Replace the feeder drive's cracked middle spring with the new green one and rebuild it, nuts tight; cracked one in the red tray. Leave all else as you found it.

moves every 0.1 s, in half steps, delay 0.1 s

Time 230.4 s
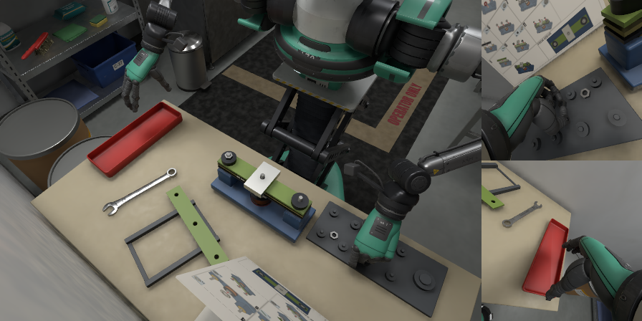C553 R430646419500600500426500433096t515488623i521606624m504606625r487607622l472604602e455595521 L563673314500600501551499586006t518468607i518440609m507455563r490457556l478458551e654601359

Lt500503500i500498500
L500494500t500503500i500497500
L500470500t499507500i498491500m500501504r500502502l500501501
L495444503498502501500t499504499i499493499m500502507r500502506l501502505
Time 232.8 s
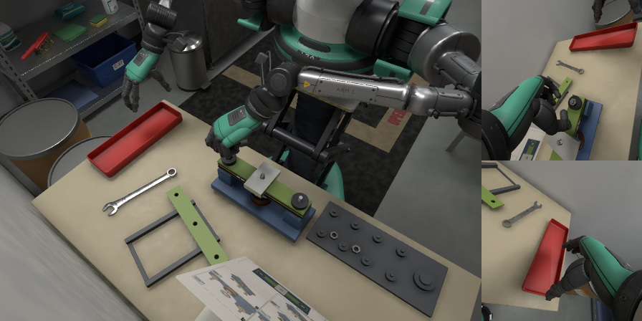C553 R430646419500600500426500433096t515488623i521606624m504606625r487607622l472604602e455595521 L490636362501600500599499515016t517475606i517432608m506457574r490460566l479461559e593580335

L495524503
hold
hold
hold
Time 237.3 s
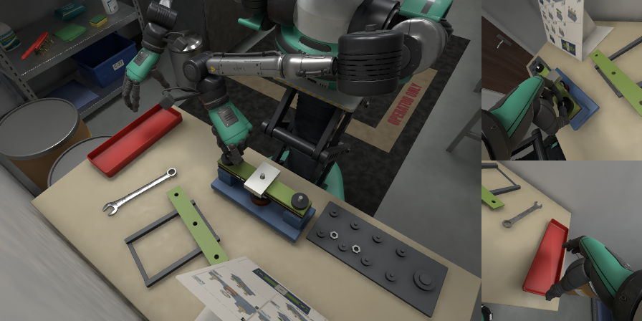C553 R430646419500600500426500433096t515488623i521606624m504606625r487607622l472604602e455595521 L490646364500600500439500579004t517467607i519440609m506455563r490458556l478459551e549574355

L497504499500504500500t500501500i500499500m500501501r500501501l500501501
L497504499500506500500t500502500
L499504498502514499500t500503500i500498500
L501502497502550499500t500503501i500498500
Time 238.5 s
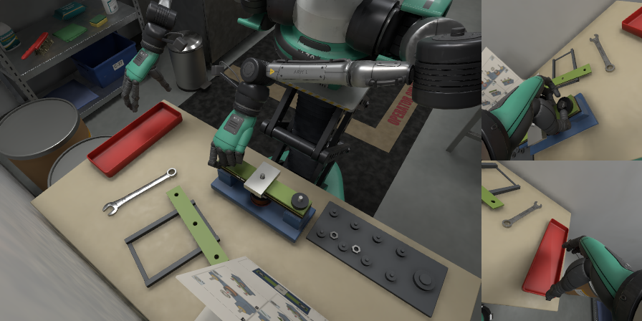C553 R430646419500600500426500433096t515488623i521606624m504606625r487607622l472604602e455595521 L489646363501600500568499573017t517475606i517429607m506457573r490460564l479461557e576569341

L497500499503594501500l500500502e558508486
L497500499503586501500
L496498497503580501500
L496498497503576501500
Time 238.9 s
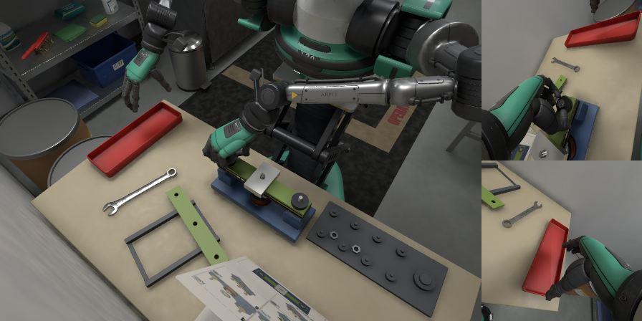C553 R430646419500600500426500433096t515488623i521606624m504606625r487607622l472604602e455595521 L489646363501600500600499504015t517474606i517431607m506457574r490460566l478461559e590573337

L496498497501576502500e503576479
L497500499501580502500
L500502500502584499500
L498500501500594500500
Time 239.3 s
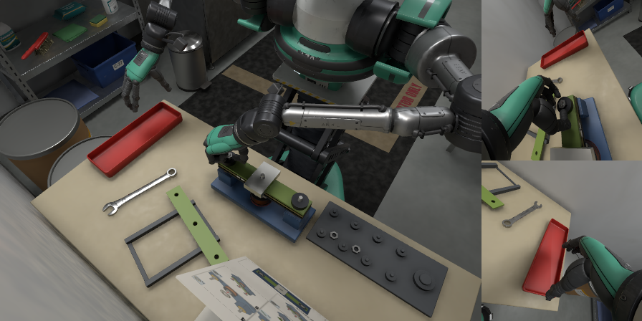C553 R430646419500600500426500433096t515488623i521606624m504606625r487607622l472604602e455595521 L488646363500600500587500450015t517474606i517431607m506457574r490460566l478461560e588588333

L497500504500606500500e429544509
L498500505500614500500
L498500505500618500500e398520533
L500502504500618500500
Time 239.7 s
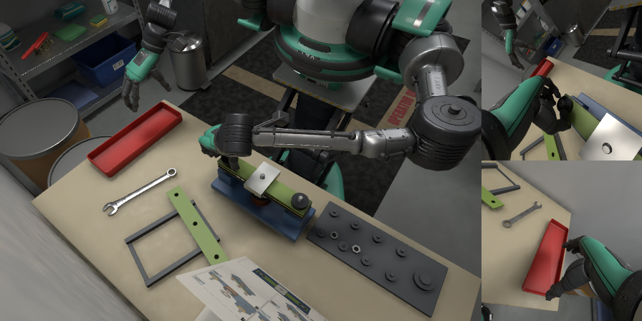C553 R430646419500600500426500433096t515488623i521606624m504606625r487607622l472604602e455595521 L488646363500600500528500404016t517474606i517431607m506457574r490460566l478461560e571596337

L501498502500616500500e398500551
L501500502499586498500
L500498500497542499500
L502500499497512499500
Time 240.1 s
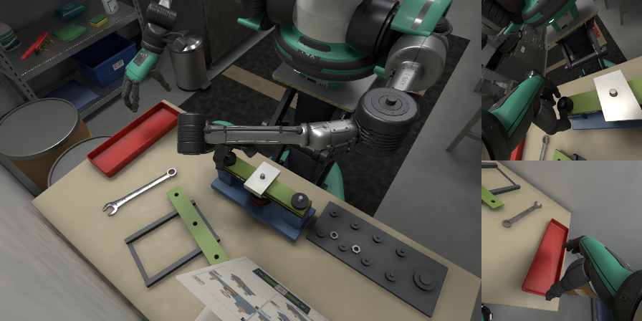C553 R430646419500600500426500433096t515488623i521606624m504606625r487607622l472604602e455595521 L488646364500600501464501407016t517474606i517431607m506457574r490460566l478461560e558596344

hold
hold
Lt501496500i501504500
L500500500498498501500
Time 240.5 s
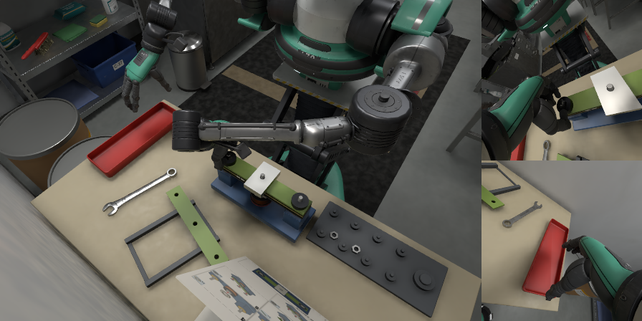C553 R430646419500600500426500433096t515488623i521606624m504606625r487607622l472604602e455595521 L489646364500600500459500409016t517474606i517431607m506457574r490460566l478461560e556596345

L502500499498496501500i500504500
L502500499500496500500t500498500i500504500
Li500504500
L500500500500498500500t500498500i501504500
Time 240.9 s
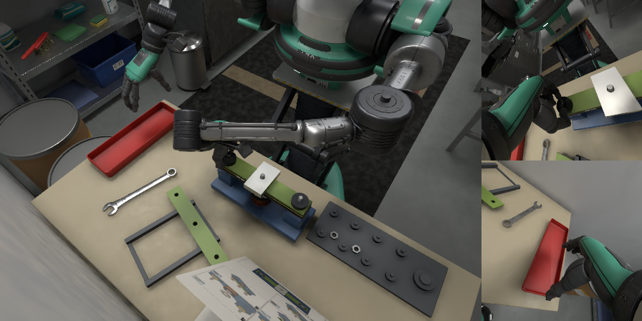C553 R430646419500600500426500433096t515488623i521606624m504606625r487607622l472604602e455595521 L489646364500600500461500408009t518470606i518436607m506457574r490460566l478461560e557596344

L500500500500496500500t500497500i501504500
L500500500500496500500t500497500i500505500
L500500500500468500500i500499500
L501500497500426500500t501497498i501504498m500500499r500499499l501500499e563498464
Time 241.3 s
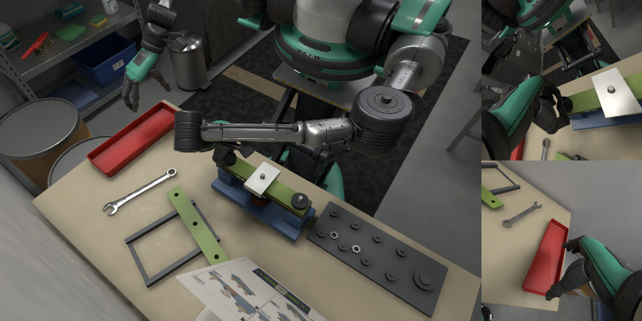C553 R430646419500600500426500433096t515488623i521606624m504606625r487607622l472604602e455595521 L488646364500600500464500407005t517468607i518439608m506457574r490460566l478461560e559597343

L500500496500394500500t501491495i502509495m500500497r500500497l501500497
L503500496500384500500t502488493i502513492e604486458
L503498496500384500500i502513493m500500497r500500497
L503498496501384502500t501487494i503514493m500500497r500500497l500500498e598466478
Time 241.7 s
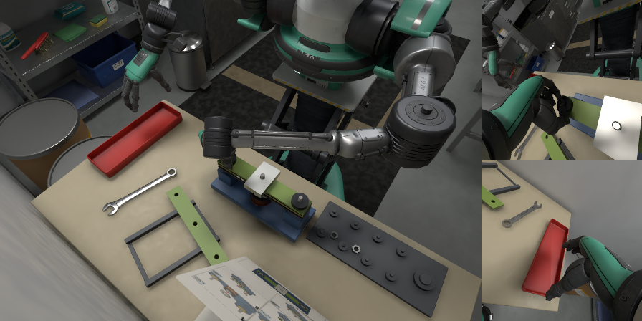C553 R430646419500600500426500433096t515488623i521606624m504606625r487607622l472604602e455595521 L488646363501600499537499407004t518467605i518439608m506457571r491460563l479461557e578594335

L502498499499392503500m500500497l500500498e577446490
L503498501501404502500t500488494m500500497r500500497l500500498e552430502
L503500501500414500500m500500497r500500497l500499498
L503500501500420500500
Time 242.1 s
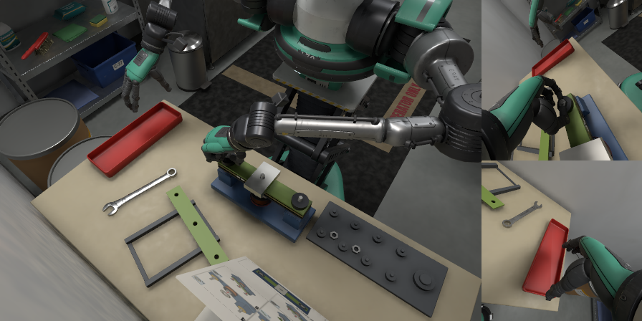C553 R430646419500600500426500433096t515488623i521606624m504606625r487607622l472604602e455595521 L488646362501600500586500449004t518467606i521439608m506457568r491460561l479460555e589585334

L503500501500424500500i500514492m500500497r499499498l500499498
L504500503499424498500e490468511
L502500504497416499500e481512498
L501500502497404499500t502487493m500499498r500499499l500499498
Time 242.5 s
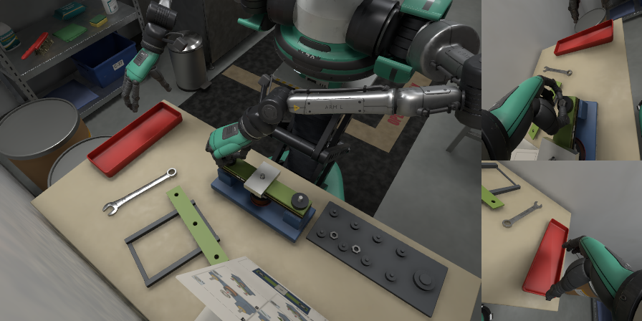C553 R430646419500600500426500433096t515488623i521606624m504606625r487607622l472604602e455595521 L489646362501600501599499510004t518467606i521440608m506457564r490460558l479459553e589575336

L501500502498394501500
L499500503498386501500e411484527
L499500503497384499500r500499499
L497500504497384499500e393492544
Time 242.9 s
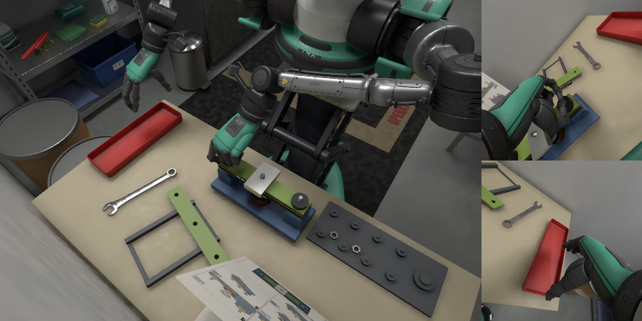C553 R430646419500600500426500433096t515488623i521606624m504606625r487607622l472604602e454594521 L490646363500600502572499570004t518467606i521440608m506456563r490459557l478458551e579574338

L496500502496382497500
L496500502497382499500e405504552
L496500502499382498500e419512549
L498500501499384498500e427514548
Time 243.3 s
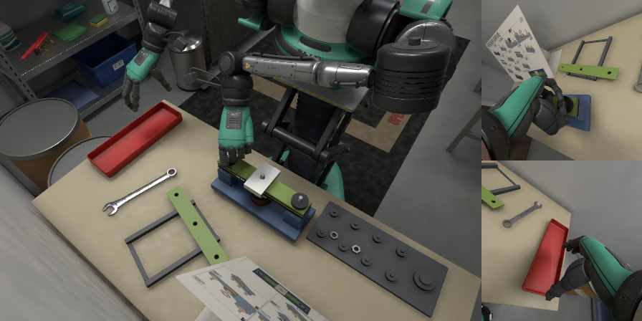C553 R430645419500600500426500433096t515488623i521606624m504606625r487607622l472604602e455594521 L490646363499600501486499599004t518467606i521440608m506456563r490458556l478458551e556575349

Re501500502 L498500501499408498500e449504542
L498500501499452498500
hold
hold
